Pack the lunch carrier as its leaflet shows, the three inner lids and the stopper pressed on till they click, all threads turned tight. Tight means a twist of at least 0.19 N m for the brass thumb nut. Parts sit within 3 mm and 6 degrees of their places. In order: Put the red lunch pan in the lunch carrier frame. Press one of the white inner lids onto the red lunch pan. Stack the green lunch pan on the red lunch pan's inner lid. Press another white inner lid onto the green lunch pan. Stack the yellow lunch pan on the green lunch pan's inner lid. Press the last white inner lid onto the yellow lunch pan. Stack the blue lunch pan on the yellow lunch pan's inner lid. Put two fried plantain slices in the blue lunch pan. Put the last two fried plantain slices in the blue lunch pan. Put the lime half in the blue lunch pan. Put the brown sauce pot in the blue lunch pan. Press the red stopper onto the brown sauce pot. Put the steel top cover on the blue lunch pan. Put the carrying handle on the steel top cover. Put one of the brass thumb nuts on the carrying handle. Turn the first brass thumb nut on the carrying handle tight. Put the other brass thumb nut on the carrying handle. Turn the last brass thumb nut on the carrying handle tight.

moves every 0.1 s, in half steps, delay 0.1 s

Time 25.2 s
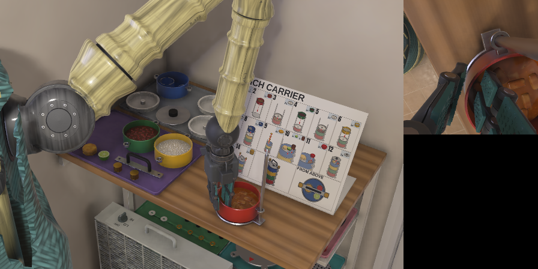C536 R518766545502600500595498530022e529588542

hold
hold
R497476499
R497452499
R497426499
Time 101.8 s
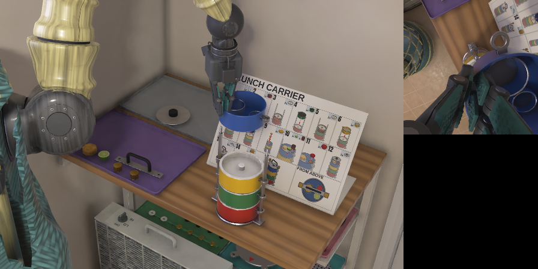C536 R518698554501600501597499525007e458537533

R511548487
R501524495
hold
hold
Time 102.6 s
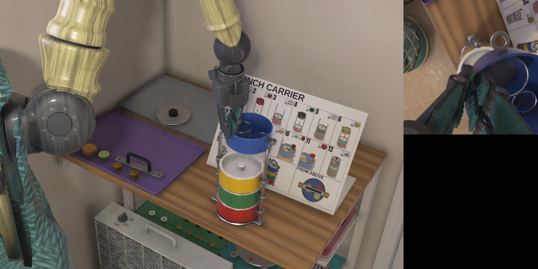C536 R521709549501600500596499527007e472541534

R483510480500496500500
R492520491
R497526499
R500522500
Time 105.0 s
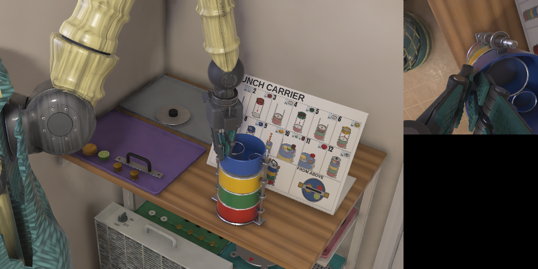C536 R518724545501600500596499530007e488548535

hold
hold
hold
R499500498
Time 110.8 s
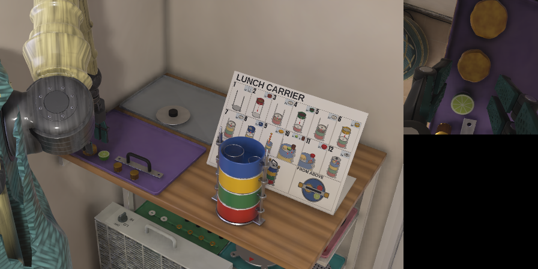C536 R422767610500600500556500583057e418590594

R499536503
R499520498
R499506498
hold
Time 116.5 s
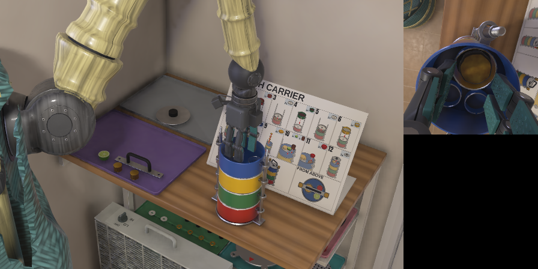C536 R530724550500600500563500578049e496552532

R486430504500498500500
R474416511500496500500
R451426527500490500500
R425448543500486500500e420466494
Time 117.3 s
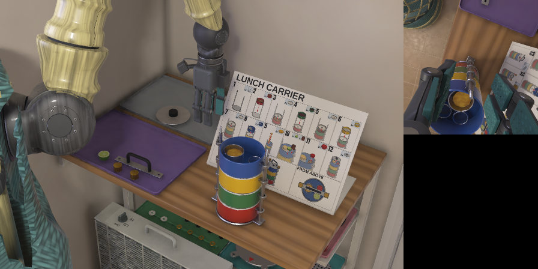C536 R506707564501600499549500587049e469539531

R391542563501478502500
R394548561501478502500
R394552561501478502500
R396554560502478503500
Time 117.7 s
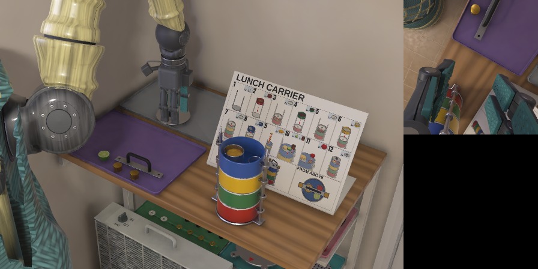C536 R483716578501600499534500594052e458543545

R396558560502478503500
R398560559501478502503
R399562558501480502500
R399564558502480503503
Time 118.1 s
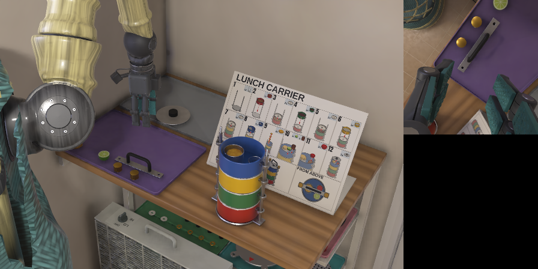C536 R462728591501600499519501598055e448553562

R399566558502480503500
R401566557501480502500
R401568557501480502500
R401568557501480502500
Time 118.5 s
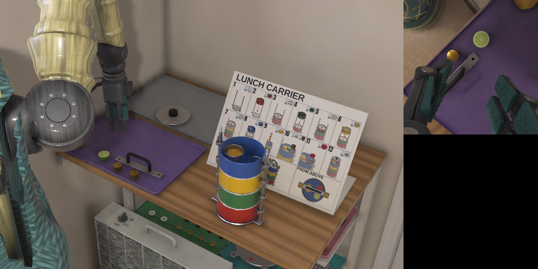C536 R441742603501600499504501600057e434565577

R401570557502480503500
R405570555502480503500
R413564550503482501500
R424556544503484501500
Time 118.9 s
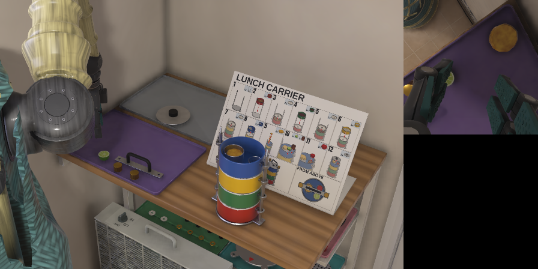C536 R421757615500600499489501599057e418580588

R442542532501488502500
R464528522501492502500
R486514511
R495504503
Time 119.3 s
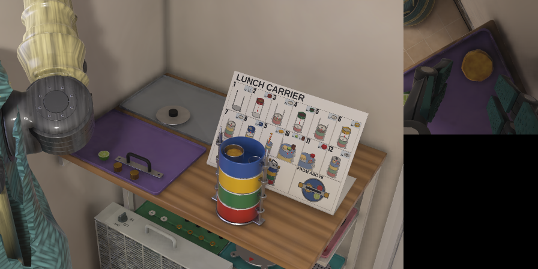C536 R410766622501600499481501598057e407591592

hold
hold
R502518499501510502495
R502534499501516502500
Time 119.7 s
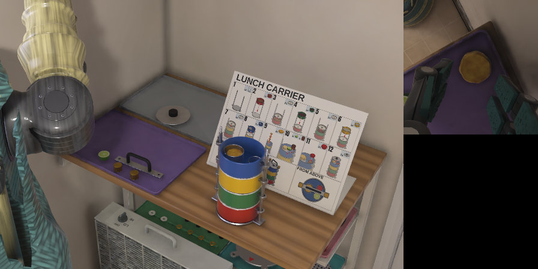C536 R410766622500600500482500598057e408591592

R500542500500512500500
R499538503500506500500
R499524498
R499508498
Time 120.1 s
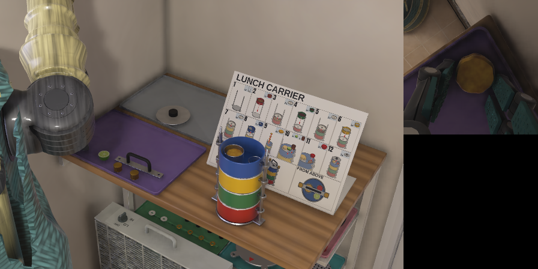C536 R410774622500600500490500600052e408598596

hold
R500500500500500500488
hold
hold
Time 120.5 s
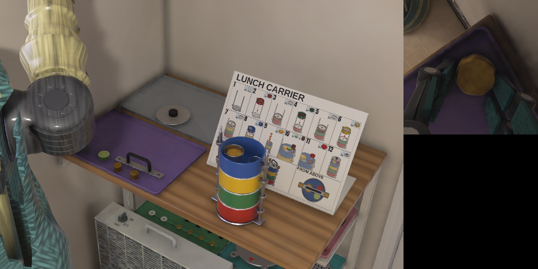C536 R410775622500600500490500600049e409599597

R499500498
hold
hold
hold
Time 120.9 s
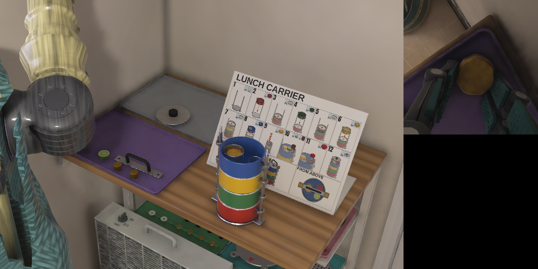C536 R410775622500600500490500600042e409599597

R500478500
R503452498
R514420492500502500500e513428464
R527398484500506500500e522410452
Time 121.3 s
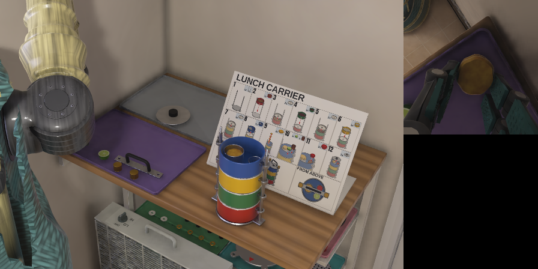C536 R411768621500600500490500600041e409594594

R546388472500510500500e532398441
R562390463500512500500e540400434
R575396457500514500500e549404431
R583402452499516498500e553412429
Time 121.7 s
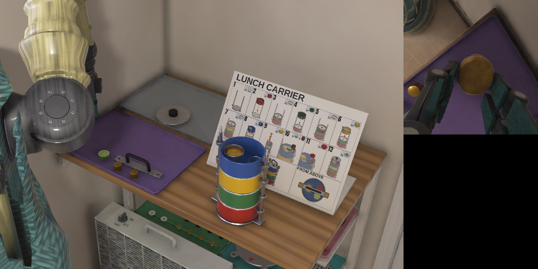C536 R421744615499600501498499600041e416574582

R589410447499516498500e555420428
R594416443497518499500
R599422443497518499500
R602428441499520498500
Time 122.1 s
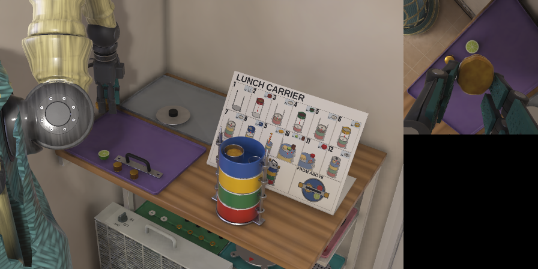C536 R440725604499600500510500599041e429556566

R605434437499520498500
R606440436499520498500
R611444436499520498500
R611450436497522499500
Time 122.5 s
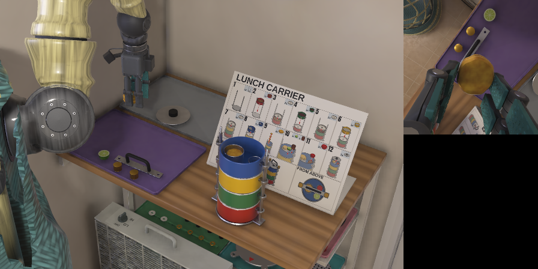C536 R463711590499600501525499597041e441543550

R611456433497522499500
R616462433498522497500
R617468430498522497500
R617476430499522498500e549488457
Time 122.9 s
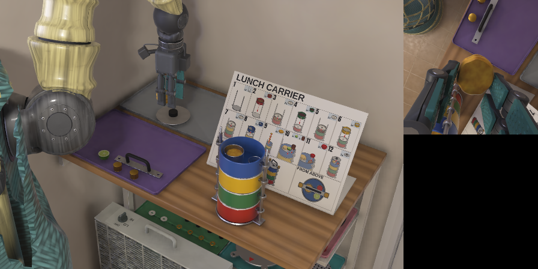C536 R487702576499600501540500592041e452537535

R619486431499522498500e557496463
R621498430498524497500e562504475
R618516432498522497500
R609536437498520497500
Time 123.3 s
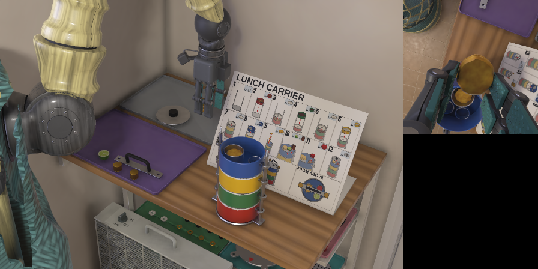C536 R512701561499600501555500584041e466536525

R587560448498518497500
R564574464499512498500
R537568480499506498500
R515552491
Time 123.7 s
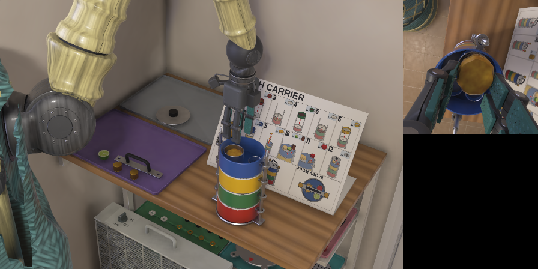C536 R528714551499600501563500578041e486543526

R502526496498502497500
hold
hold
hold
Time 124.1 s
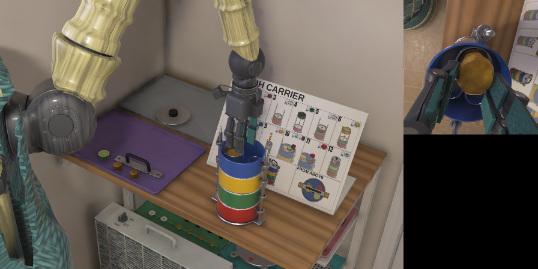C536 R529719550500600500564500577041e492548530

R502516499
R503532501
R501534502
R500524500
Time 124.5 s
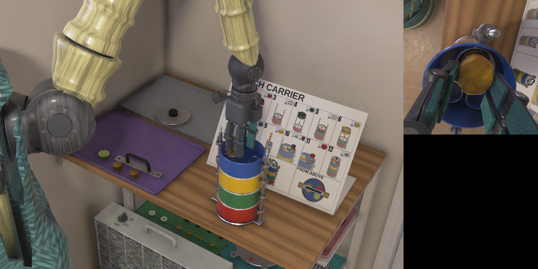C536 R530723550500600500564500577041e495550532

R496512498
hold
hold
hold
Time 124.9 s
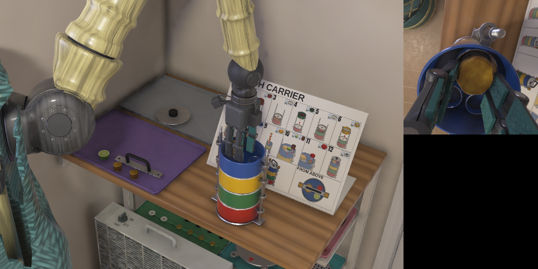C536 R529726550500600500564500577041e498553533

R500500500500500500508
hold
hold
hold
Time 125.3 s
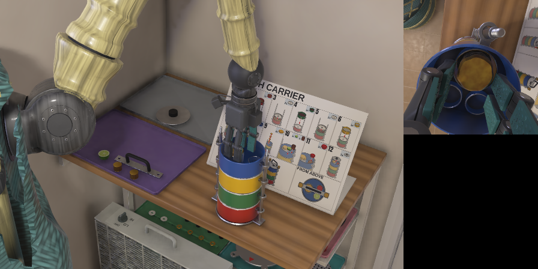C536 R530726550500600500564500577049e498553533

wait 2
R498476501
R497452502500498500500
R492426510500492500500
R482414520499484498500
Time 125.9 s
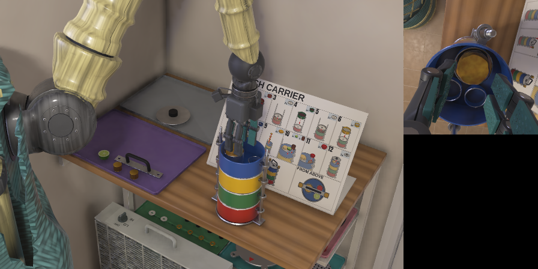C536 R530719551500600500563500578049e493549531

R467422543497466495500e416456485
R452444564496450493500e426470500
R444474578496438493500e440486520
R437498582498430492500
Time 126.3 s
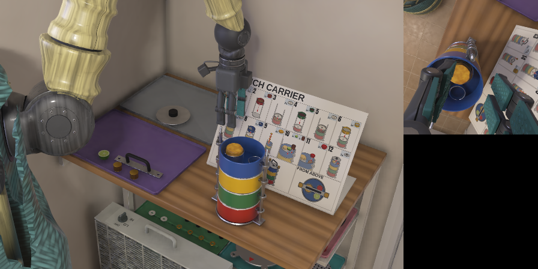C536 R520704564505600498532500595049e473540530

R429518580499428491500
R425528573499428491503
R421536566502428492500
R420542562505428492500
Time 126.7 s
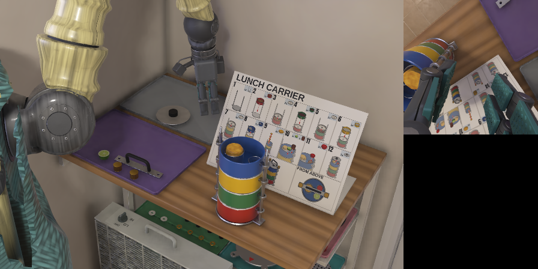C536 R507709578511599501485501599051e467541538

R418548554505428492500
R413554550505428492500
R408558546508428493500
R407560539509428495500
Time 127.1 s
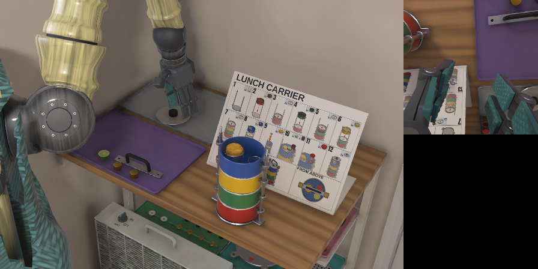C536 R489719590514598511436501577052e459547551

R404562530510428497503
R403564525510426497500
R400566520510426497500e432560578
R394570514509428499500e422566577
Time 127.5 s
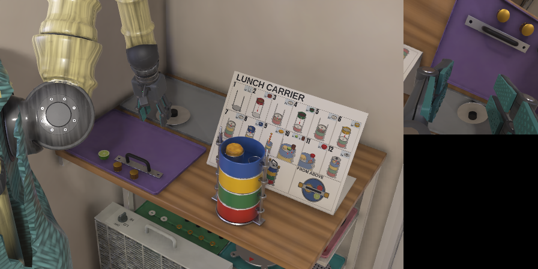C536 R469733597509597523406501533055e448557567

R392572507510428501500
R393572501511430503500
R404564495509438504500
R417554494507448503500
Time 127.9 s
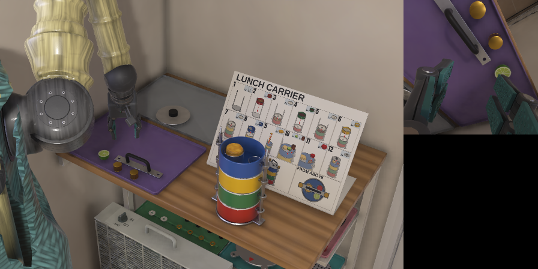C536 R446748599495595530402500482055e428572583

R438540493505460504500
R459528494504474502500
R482514497
R495504499501496502500
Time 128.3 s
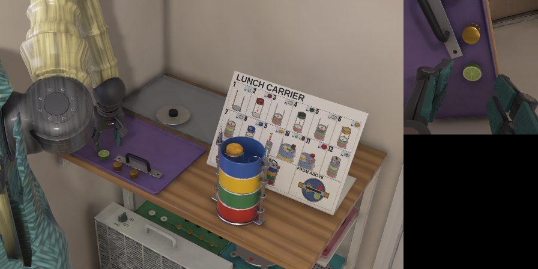C536 R434756597486594530410500457055e417583589

hold
hold
R494506513500500500497
R484516528500500500491
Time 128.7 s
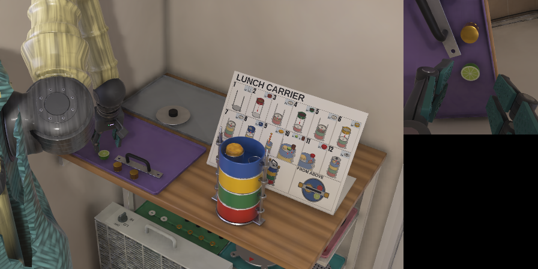C536 R434756598485594531410500456055e417584590

R476526542
R472534547
R480536537
R488538519
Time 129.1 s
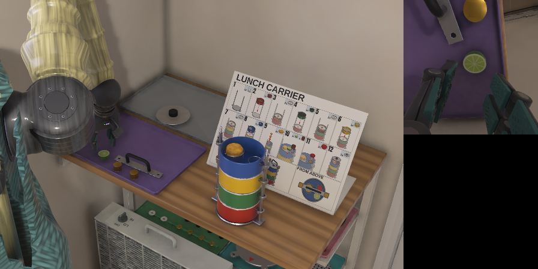C536 R429762607485594530410500456046e415589592

R495536508
R498532501500500500497e480536517
R500518500500502500497e485522509
Re494508501
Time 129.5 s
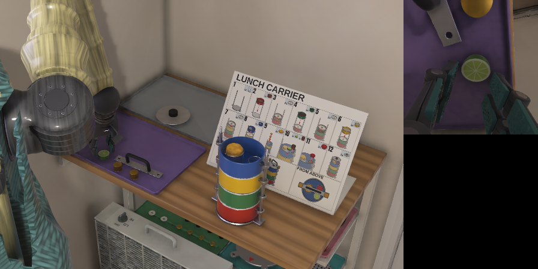C536 R428770608485594530410500457043e412598597

hold
R499498498502500499487
hold
hold
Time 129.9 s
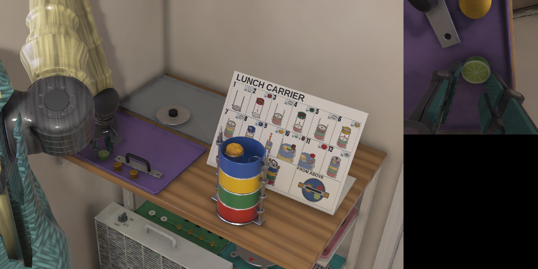C536 R428770608485594531410500457033e411598596

R500500500
hold
hold
hold
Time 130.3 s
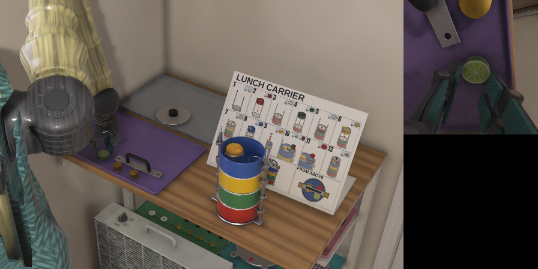C536 R428770608485594531410500457032e411598596

R505484497
R514468492
R537452480500502500500
R561444470500504500500
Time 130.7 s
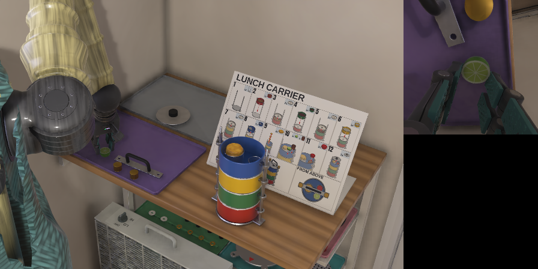C536 R430765607486594531410500457032e413594595

R585436467500506500500
R600434468498506501500
R606432471498506501500
R608432475500506500500e616430444
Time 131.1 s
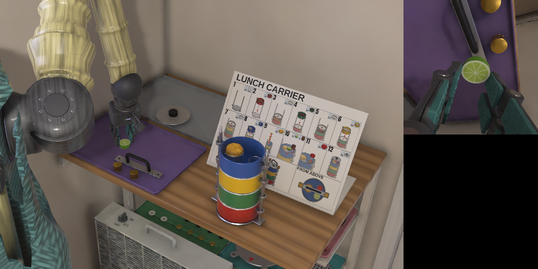C536 R452750599486594531408499461032e438577586

R609434476500506500500
R610434481499508498500
R613434481499508498500
R613434479499506498500e607442398
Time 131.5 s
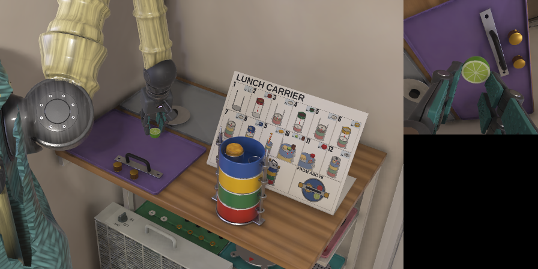C536 R473737595488594532406499465032e458565574

R614436476502506499500e548452425
R610434474501508497500e523456433
R604432468499508498500e517458431
R604434456499508498500e493466453
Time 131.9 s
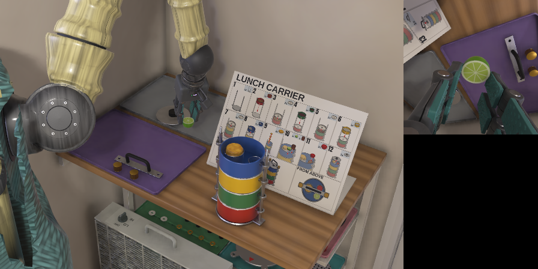C536 R497723589489594533405499470032e474554555

R603438443499508498500e453480496
R595442436499508498500e457484502
R579456429499506498500e475496508
R570472418499506498500e489506513
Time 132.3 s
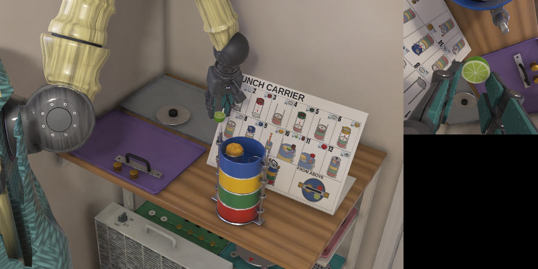C536 R517711576491594533403499475032e470548549

R562488402499506498500e508512514
R554498391499506498500e522518517
R538508393499506498500e540516504
R524518408499506498500
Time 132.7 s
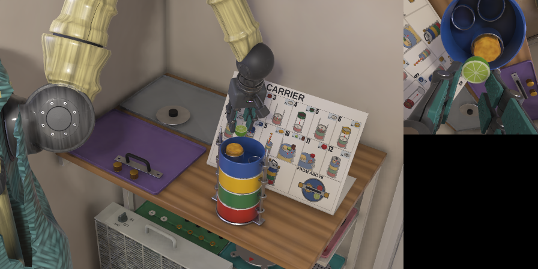C536 R530709555492594534402499479032e472551551

R511528437
R507532468e533526515
R502522492e512524523
R498508501e499510514
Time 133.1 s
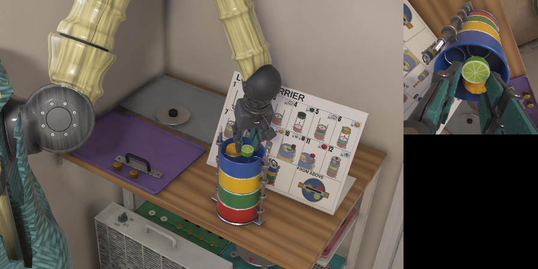C536 R532715543493594534402500481032e483554550

hold
hold
hold
hold
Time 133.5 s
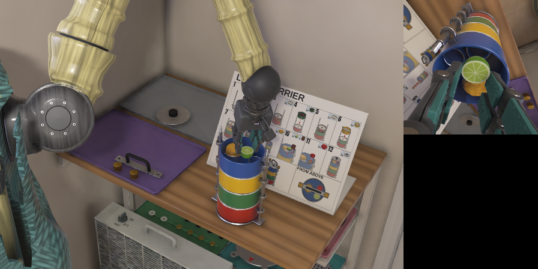C536 R532715543494594534402500481032e483556551

R499500503
hold
R497498499
hold
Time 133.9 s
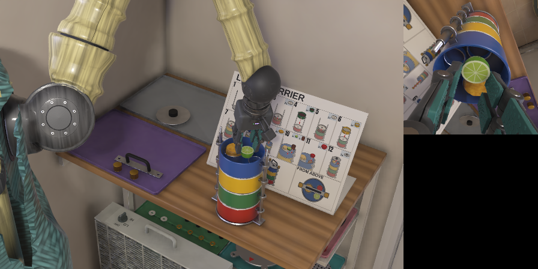C536 R532715543494594533402500481032e483556552

hold
hold
R498516501
R497532499
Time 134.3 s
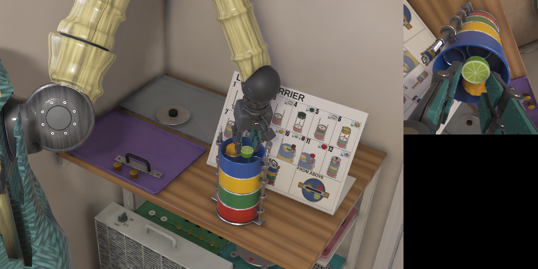C536 R532716544494594533402500481032e484556552

R500534500
R500528500
R497522499
R496520498
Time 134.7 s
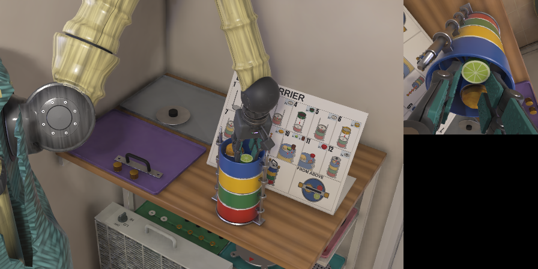C536 R532722544493594534402500481032e489559552

R499512498
R500504500
hold
hold
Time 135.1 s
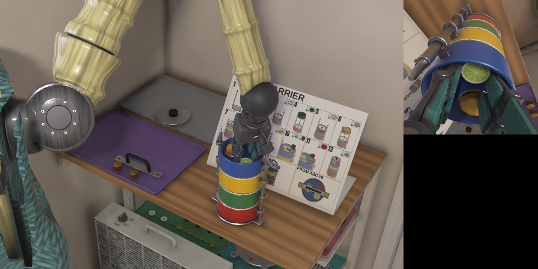C536 R532725544494594534402500481032e491561553

hold
hold
R499498498
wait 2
R499500498500500500505
